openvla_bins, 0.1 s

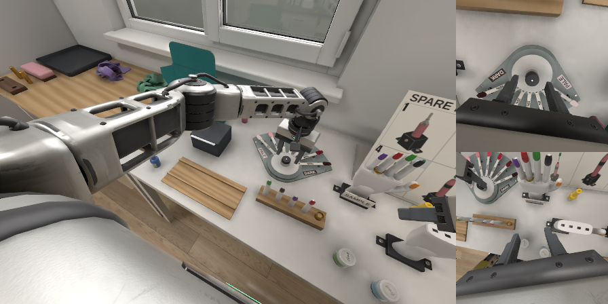R 358 117 321, 5 31 95, 99 11 -8, 50. L 204 11 596, 1 63 78, -80 -46 38, 55. Base. Head 26 50. Camera 532, 0 -64 -77

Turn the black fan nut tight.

128 128 128 128 128 128 116 126 117 114 135 137 129 126 128 128 128 128 128
